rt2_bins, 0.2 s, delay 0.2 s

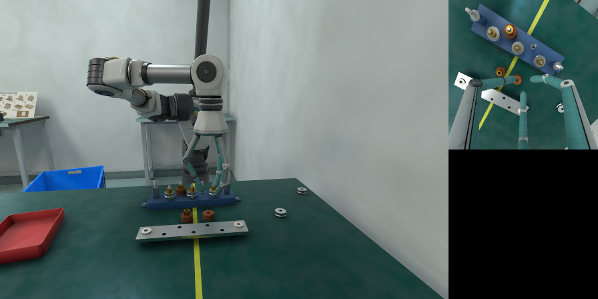R 721 -152 80, 0 0 -100, 25 97 0, 38, tips 0 -25 199, 21 13 199, -22 13 199. Base. Camera 1295 -349 329, -90 37 -24, 38 93 0

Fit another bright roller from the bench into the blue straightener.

0 126 174 128 128 128 128 200 128 128 128 128 128 128 128 128 128 128 128 128
